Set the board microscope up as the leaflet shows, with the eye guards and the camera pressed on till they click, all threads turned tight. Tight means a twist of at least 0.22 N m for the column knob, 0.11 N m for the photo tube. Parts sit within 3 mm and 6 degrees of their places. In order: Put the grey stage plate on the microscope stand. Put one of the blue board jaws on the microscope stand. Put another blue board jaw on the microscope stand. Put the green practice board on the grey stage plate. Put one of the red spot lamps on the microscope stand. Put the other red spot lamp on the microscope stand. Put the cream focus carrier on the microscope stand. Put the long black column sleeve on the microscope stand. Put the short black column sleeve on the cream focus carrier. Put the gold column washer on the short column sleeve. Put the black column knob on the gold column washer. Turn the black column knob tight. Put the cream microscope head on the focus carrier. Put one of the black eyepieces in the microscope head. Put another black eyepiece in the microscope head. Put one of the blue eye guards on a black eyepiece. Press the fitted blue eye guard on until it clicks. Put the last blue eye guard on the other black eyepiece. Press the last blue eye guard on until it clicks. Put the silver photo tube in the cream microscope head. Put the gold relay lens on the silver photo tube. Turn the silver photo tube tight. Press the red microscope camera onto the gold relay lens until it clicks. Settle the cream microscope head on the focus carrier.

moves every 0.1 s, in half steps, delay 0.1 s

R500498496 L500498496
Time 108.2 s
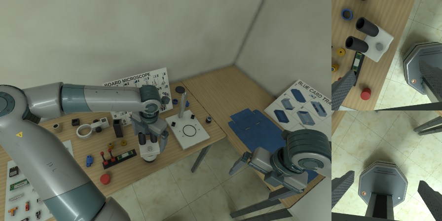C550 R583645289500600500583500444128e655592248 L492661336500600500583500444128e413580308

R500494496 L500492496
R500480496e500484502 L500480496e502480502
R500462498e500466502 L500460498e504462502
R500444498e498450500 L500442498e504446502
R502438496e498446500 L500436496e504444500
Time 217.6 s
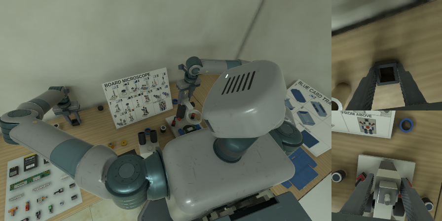C550 R540683420498600505589500545053e627620417 L370727401500600500595500530040e387623325

R506460496 L508464498
R506422494 L528448493
R508392492 L554444484e487464478
R510372492 L587442473500498500500e485454472
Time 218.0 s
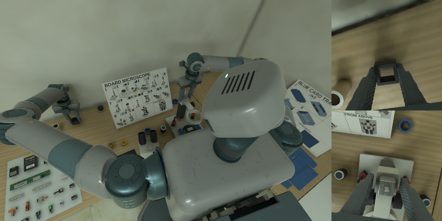C550 R540675419497600505590500545053e627617417 L372721401500600500595500530040e386621323

R514372490498500498500 L615442467
R520394491 L635442464500496500500
R528426493 L643444464
R550464495498500498500 L647444468498496498500
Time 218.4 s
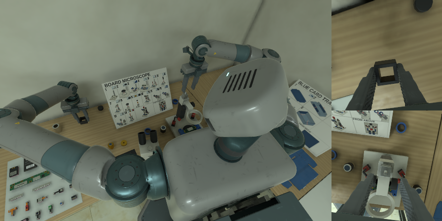C550 R543654418498600505589500545053e628603417 L394711395499600501595501532040e383612316

R572492496 L649442474498496498500
R600524495498500498500 L651442477498496498500e511472528
R622550494496500498500 L652442481498496498500e517466542
R632576492 L652442485498496498500e524466555
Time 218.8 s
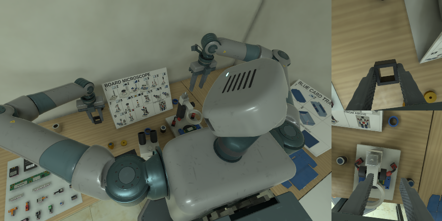C550 R555655417499600504589500545053e637603414 L416703391499600501594500534040e383608316

R630592492496500498500 L650442492498496498500e530468565
R620606492 L650440498500496498500e540468579
R608612493498500498500 L650442501500496498500e547468585
R594606493498500498500 L648442506500496498500e557464592
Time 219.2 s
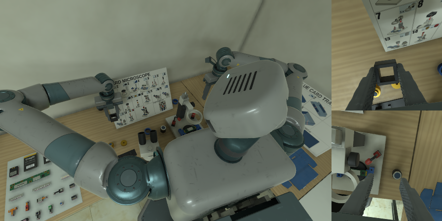C550 R576671417499600501589500545053e658613404 L441693390500600500593500536040e387602326

R580592494498500498500 L648442512500496498500
R578566494498500498500 L647442516498496500500
R580544492 L645442520500496500500
R572522492e549496451 L645442524500496500500
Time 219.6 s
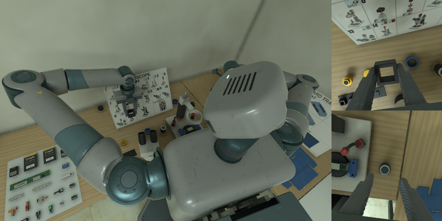C550 R591686416500600500589500545053e671620393 L466684392500600500592500539040e398596342

R558510494 L643442528500496498500
R532502495 L641442534500496498500e607462591
L639444540500496498500e613464585
R502498498 L637444546e620464578
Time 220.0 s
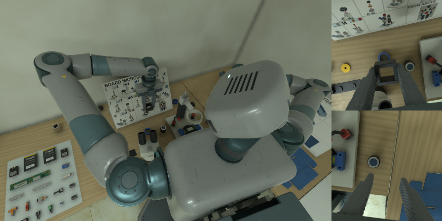C550 R600688415500600500589500545053e679619385 L491674398500600500591501541040e414590358

L638444550500496498500
L636444554502496498500
L634444556502496498500
L630446558502496500500
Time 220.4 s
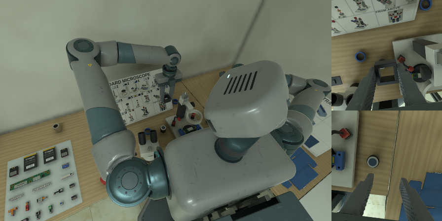C550 R600688415500600500589500545053e679619385 L515665407500600499590500543040e435584371

L622450558e629482542
L606462553502498500500e615488533
L583478542e593498523
L555504526e559512516
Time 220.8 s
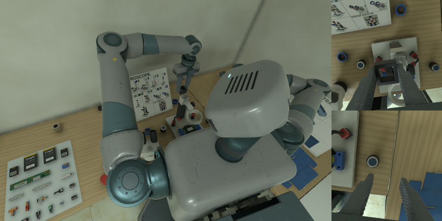C550 R600688415500600500589500545053e679619385 L535657417499600499589501545040e457580379

L528524515502500498500
L510536506
L502538500
L500528498
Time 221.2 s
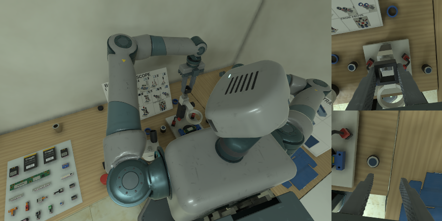C550 R600688415500600500589500545053e679619385 L541661420500600500589500545040e465583381

hold
hold
L498498496
hold
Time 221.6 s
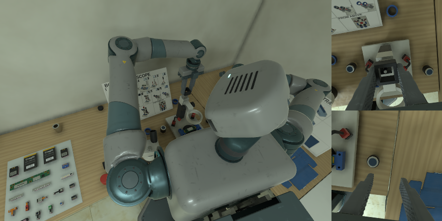C550 R600688415500600500589500545053e679619385 L541664420500600500589500545040e465585382

hold
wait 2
R496496496 L496498496
R494496496 L494500496
hold
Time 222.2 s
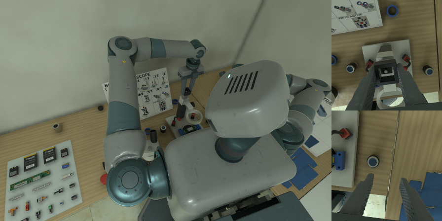C550 R600688415500600500589500545053e679619385 L541664420500600500589500545040e465585382

L496498496
hold
hold
L500498496
L500500496
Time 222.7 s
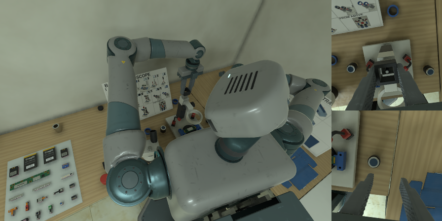C550 R599688415500600500589500545053e678619385 L540664420500600500589500545040e464585382

L500502496
hold
L500502496
L500504496
L500508496
